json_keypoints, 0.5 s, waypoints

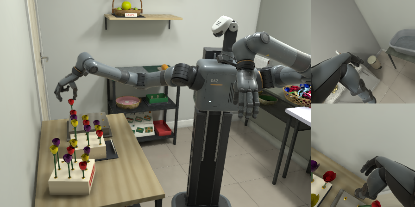R 80 -815 260, 0 -1 -100, 26 -97 1, 51, tips 16 13 124, 27 80 125, 6 81 125, -13 40 67. L 526 -53 430, 0 0 -100, -100 0 0, 96, tips 17 13 122, 29 -106 123, 6 -107 125, -18 -107 121. Base. Camera 1461 -362 828, -92 1 -39, -1 100 4
{"right": {"points": [79.2, -813.9, 380.1, 70.6, -780.4, 259.8, 89.0, -849.2, 260.4], "thumb": [16.4, 12.8, 123.8], "index": [26.6, 80.3, 125.0], "middle": [5.6, 80.6, 124.6], "ring": [-13.1, 40.3, 66.6]}, "left": {"points": [526.2, -53.5, 550.2, 468.2, -53.4, 430.2, 584.2, -53.4, 430.1], "thumb": [16.8, 12.6, 122.0], "index": [29.1, -106.0, 123.5], "middle": [5.6, -106.9, 124.6], "ring": [-18.0, -107.0, 121.0]}, "base": [0.0, 0.0, 0.000]}

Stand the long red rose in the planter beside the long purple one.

{"right": {"points": [-35.0, -830.6, 361.3, -43.9, -797.4, 240.9, -24.5, -866.3, 241.7], "thumb": [16.5, 12.4, 123.8], "index": [26.5, 81.1, 125.0], "middle": [5.6, 80.1, 124.6], "ring": [-13.1, 40.4, 66.6]}, "left": {"points": [526.0, -53.0, 550.4, 468.0, -53.0, 430.4, 584.0, -53.0, 430.4]}, "base": [0.1, 0.0, 0.000]}
